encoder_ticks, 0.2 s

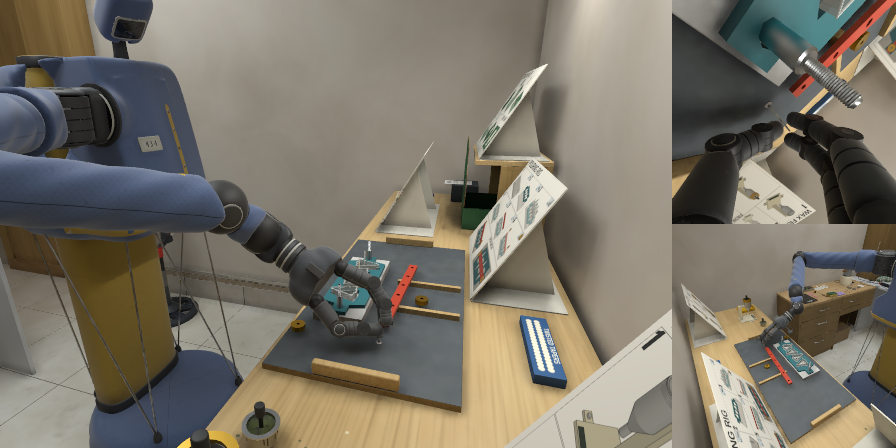R joints 87 63 -104 119 -28 -51 79, 869 -333 59, 84 -1 -54, 42 64 64, 2, tips 0 -12 177, 15 13 178, -15 11 178. Torso joints 596. Base. Camera 994 -902 428, -31 90 -31, 95 32 -2
3037,2760,865,3398,1730,1471,2944,2,0,-12,177,15,13,178,-15,11,178,596,0,0,2048

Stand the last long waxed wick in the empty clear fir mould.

3037,2760,865,3398,1730,1471,2944,0,0,-9,177,15,8,178,-15,6,178,596,0,0,2048
